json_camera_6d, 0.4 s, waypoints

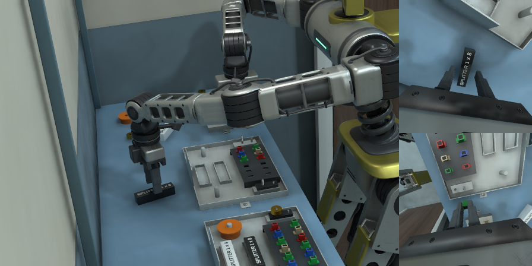R 110 -48 1836, 9 88 46, -98 16 -10, 12. L -114 125 1652, 10 88 46, 38 39 -84, 46. Base. Camera 897, -10 -88 -46
{"right": {"position": [0.110, -0.048, 1.836], "rotation": [0.161, 0.446, -0.880, -0.982, 0.157, -0.100], "gripper": 0.012}, "left": {"position": [-0.114, 0.125, 1.652], "rotation": [0.918, -0.258, 0.302, 0.385, 0.392, -0.836], "gripper": 0.046}, "base": [0.000, 0.000, 0.000]}

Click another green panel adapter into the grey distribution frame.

{"right": {"position": [0.150, 0.004, 1.728], "rotation": [0.157, 0.444, -0.882, -0.983, 0.156, -0.096], "gripper": 0.008}, "left": {"position": [-0.114, 0.125, 1.652], "rotation": [0.918, -0.257, 0.302, 0.385, 0.393, -0.835], "gripper": 0.046}, "base": [0.000, 0.000, 0.000]}
